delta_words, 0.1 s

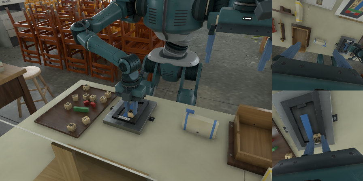R -28 477 586, 0 100 0, 91 1 -41, 23. L 240 191 424, 0 100 0, -91 0 42, 110. Base. Camera 538, -1 54 84, 100 2 0

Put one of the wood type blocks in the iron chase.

R left 1 down 5 near 2 tipaway 0 close 10
